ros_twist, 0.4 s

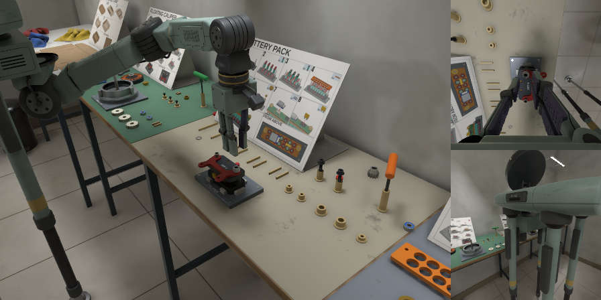R 521 -531 149, 0 0 -100, -100 0 0, 24. Base. Camera 98 -1122 572, 47 71 -52, 81 -58 -5

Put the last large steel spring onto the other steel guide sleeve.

twist: {linear: {x: 0.000, y: 0.000, z: 0.000}, angular: {x: 0.00, y: 0.00, z: 0.00}}
gripper: {position: 0.024}
cmd_vel: {linear: {x: 0.000, y: -0.010}, angular: {z: 0.000}}
